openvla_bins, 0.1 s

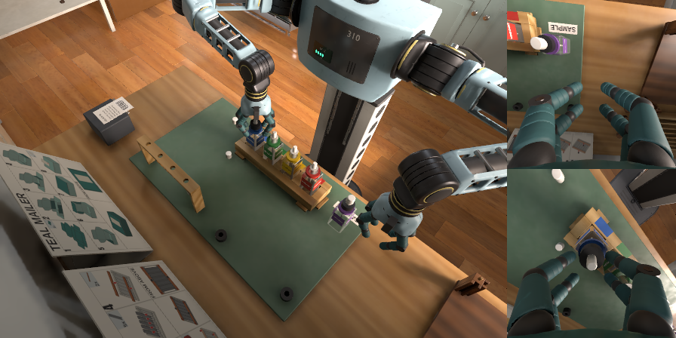R 6 -124 951, -1 56 83, 100 -2 2, 40, tips 19 -29 131, 19 27 131, -19 27 131, -19 -27 131. L 271 137 675, 0 56 83, 76 54 -36, 24, tips 18 20 131, 19 -20 131, -19 -20 131, -19 20 131. Base. Camera 1659, 1 -56 -83

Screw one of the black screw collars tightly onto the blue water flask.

129 128 128 128 120 116 90 128 128 128 128 128 128 128 128 128 128 128 128 128 128 128 128 128 128 55 128 128 128 128 128 128 128 128 128 128 128 128 128 128 128
